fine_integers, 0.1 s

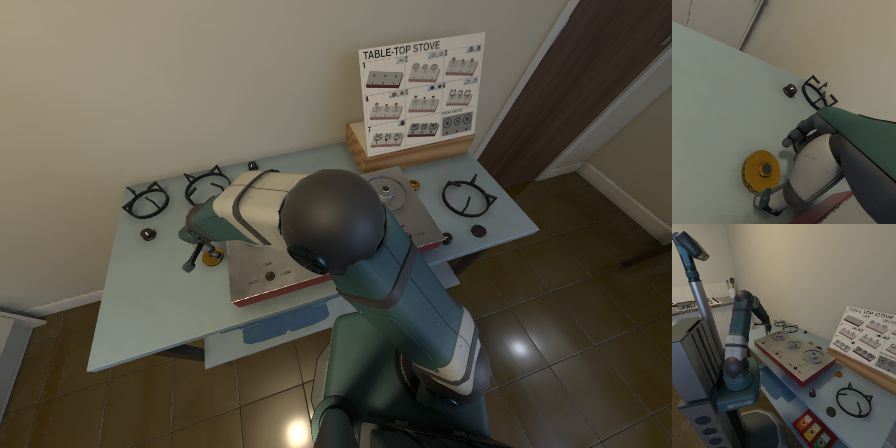R 261 586 48, 0 -1 -100, 35 94 -1, 46, tips 15 5 125, 15 88 126, 6 44 74. Base. Camera 9 183 658, 54 8 -84, 14 -99 0
26060,58591,4842,-5530,-30920,87,4605,1544,498,12451,1547,8822,12565,626,4386,7423,0,0,0

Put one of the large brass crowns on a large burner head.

25998,58639,3840,-5548,-30923,13,4605,1538,507,12452,1551,8843,12565,627,4349,7364,7,1,4
